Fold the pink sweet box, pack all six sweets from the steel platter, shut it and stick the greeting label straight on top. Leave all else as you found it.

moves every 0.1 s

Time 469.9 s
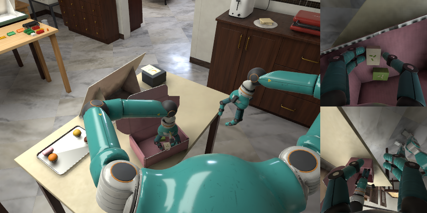C540 R575681451462593498547517414044t500469645i512530647m488530647e647611401 L508716440500600500401500485040t500529645i512472646m488472646e443638409

L499454500
L495446499500500501500
L488452496
L473467492
L457483488499499500500t500504500i500495500m500495500
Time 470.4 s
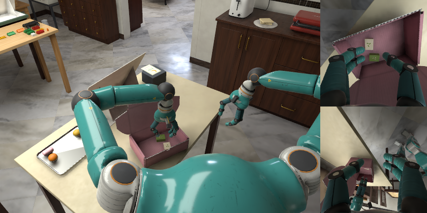C540 R575681451462593498547517414044t500469645i512530647m488530647e647611401 L502692438499600501401499485040t500529645i512472646m488472646e436625405

L449494486499498500500t500510500i500490500m500490500
L448498485500498500500t500509500i500491500m500491500
L448500486500498500500e462492465
L448500486499498500500e467491464
L448500486499498500500
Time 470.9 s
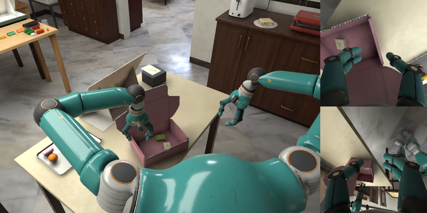C540 R575681451462593498547517414044t500469645i512530647m488530647e647611401 L474690430500600500402500481058t500538645i512463646m488463646e414621387

L448500487500498500500
L448500491500498500500
L447499495500498501500
L446500497499498501500
L446500499
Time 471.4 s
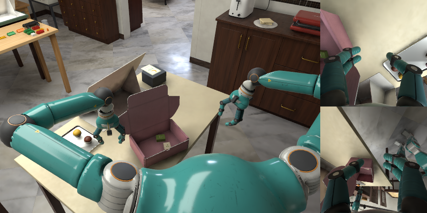C540 R575681451462593498547517414044t500469645i512530647m488530647e647611401 L447690426500600500402500478059t500539645i512463646m488463646e401618367

L446500499500498500500
L446500499
L446500499500498501500
L446500499500498501500
L446500499500498500500
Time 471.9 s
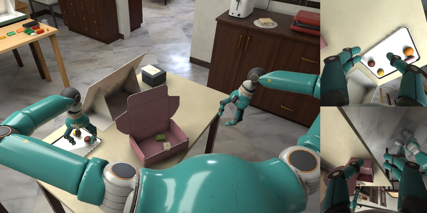C540 R575681451462593498547518414044t500469645i512530647m488530647e647611401 L414690425500600500403500474059t500539645i512463646m488463646e398616354

L446500499500498500500
L446500499500498501500
L447502499500498501500e501498500
L450511499e501502505
L457518500500499501500
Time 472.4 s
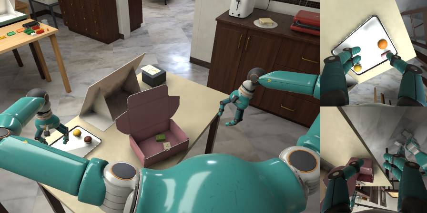C540 R575681451462593498547517414044t500469645i512530647m488530647e647612401 L385692425500600500404500471059t500539645i512463646m488463646e397617353

L474515499500499501500
L492506500
hold
hold
L500521498t500499500i500501500
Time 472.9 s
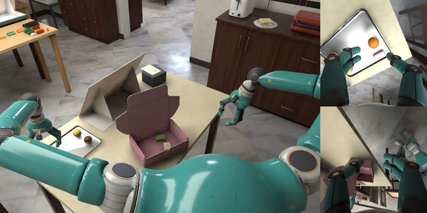C540 R575681451462593498547518414044t500469645i512530647m488530647e648611401 L379696424499600500404499470059t500539645i512463646m488463646e397619355

L499541496t500496500i500503500m500503500
L499543496t500499500i500501500m500500501
L500533498500499499500t500496500i500503500m500503500
L501518499t500501500i500501500m500501500
Li500500501m500501500
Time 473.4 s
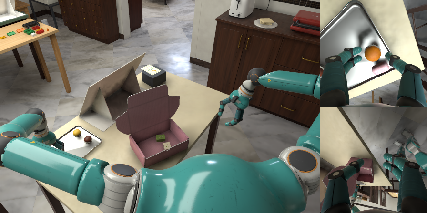C540 R575681451462593498547517414044t500469645i512530647m488530647e647612401 L378714423500600499405500469054t500536645i512465647m488465647e397625358

L500500500t500501500i500499500
Lt500496500i500504500m500504500
Lt500488500i500512500m500512500
Lt500488500i500512500m500512500
Lt500488500i500512500m500512500
Lt500496499i500503499m500503499
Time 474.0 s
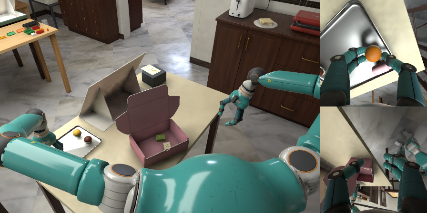C540 R575681451462593498547517414044t500469645i512530647m488530647e647612401 L378714423500600500405500470035t500526646i512474647m488475647e397625358

Lt500494498i500505498m500504498
Lt500492497i500507498m500505498
Li500507498
Lt500492498i500508498m500506499
hold
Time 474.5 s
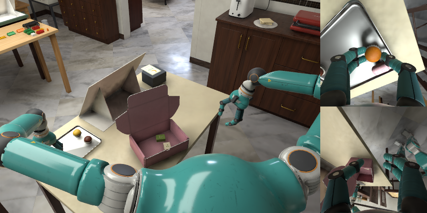C540 R575681451462593498547517414044t500469645i512530647m488530647e647612401 L378714423500600500405500469031t500524645i512475646m488477646e397625358

hold
L500477501
L502454501
L511447500501501501500
L524456500
